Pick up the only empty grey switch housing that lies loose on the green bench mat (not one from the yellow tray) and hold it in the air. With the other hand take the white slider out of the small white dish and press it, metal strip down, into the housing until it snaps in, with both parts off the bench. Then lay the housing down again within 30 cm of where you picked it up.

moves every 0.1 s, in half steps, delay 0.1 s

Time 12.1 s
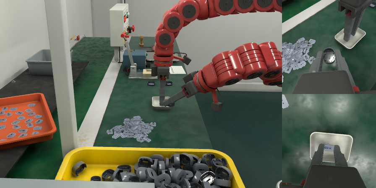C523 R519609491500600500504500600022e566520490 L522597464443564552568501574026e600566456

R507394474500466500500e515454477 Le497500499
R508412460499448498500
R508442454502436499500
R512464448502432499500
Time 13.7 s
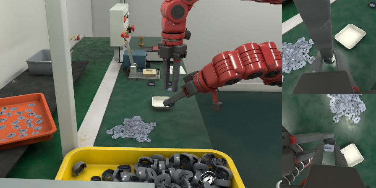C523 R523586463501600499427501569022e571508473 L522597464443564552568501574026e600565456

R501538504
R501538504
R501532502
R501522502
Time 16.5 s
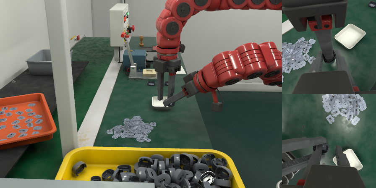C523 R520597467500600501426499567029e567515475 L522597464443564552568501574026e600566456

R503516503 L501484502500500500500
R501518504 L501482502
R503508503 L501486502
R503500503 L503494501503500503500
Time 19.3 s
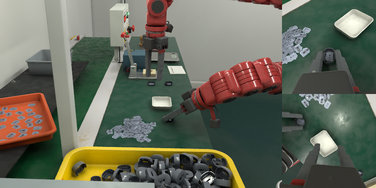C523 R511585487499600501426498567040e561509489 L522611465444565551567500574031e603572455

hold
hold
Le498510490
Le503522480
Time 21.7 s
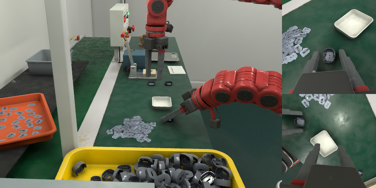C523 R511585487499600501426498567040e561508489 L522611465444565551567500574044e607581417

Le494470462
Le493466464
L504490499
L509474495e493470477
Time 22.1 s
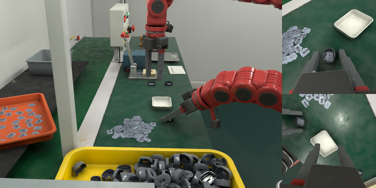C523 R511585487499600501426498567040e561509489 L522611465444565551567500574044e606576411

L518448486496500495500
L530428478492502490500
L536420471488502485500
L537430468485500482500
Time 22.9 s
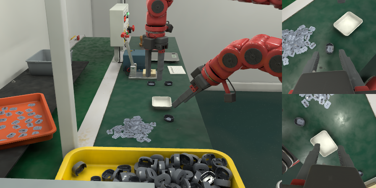C523 R511585487499600501426498567040e561509489 L530594457452576544567500574044e602561404

hold
hold
hold
hold
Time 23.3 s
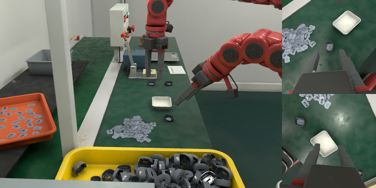C523 R511585487499600501426498567040e561509489 L531592456453577543567499574044e601560403

hold
hold
hold
L503498501
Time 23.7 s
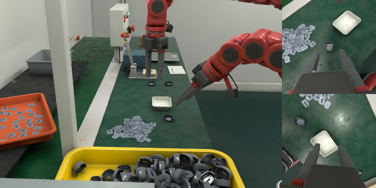C523 R511585487499600501426498567040e561509489 L531592456453577543567499574044e601560403

hold
hold
hold
hold
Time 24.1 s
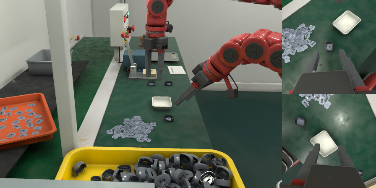C523 R511585487499600501426498567040e561509489 L531592456453577543568499574044e601560403

hold
hold
hold
hold
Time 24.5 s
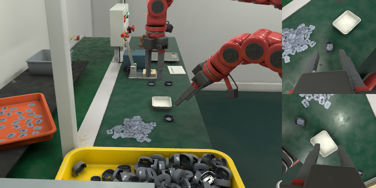C523 R511585487499600501426498567040e561509489 L531592456453577543568499574044e601560403

done
